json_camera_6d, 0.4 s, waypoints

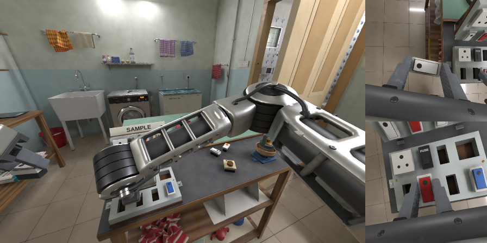R -138 192 359, -18 57 80, 94 -13 31, 24. L -343 95 267, -8 58 81, 99 -5 13, 49. Base. Camera 408, 0 -92 -39
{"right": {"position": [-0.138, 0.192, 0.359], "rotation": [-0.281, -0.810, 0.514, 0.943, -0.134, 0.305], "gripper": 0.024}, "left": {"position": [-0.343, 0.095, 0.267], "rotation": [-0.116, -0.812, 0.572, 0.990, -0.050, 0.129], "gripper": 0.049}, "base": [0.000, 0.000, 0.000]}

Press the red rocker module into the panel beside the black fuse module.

{"right": {"position": [-0.137, 0.206, 0.366], "rotation": [-0.289, -0.805, 0.519, 0.940, -0.134, 0.314], "gripper": 0.000}, "left": {"position": [-0.343, 0.095, 0.267], "rotation": [-0.116, -0.812, 0.573, 0.990, -0.050, 0.129], "gripper": 0.039}, "base": [0.000, 0.000, 0.000]}
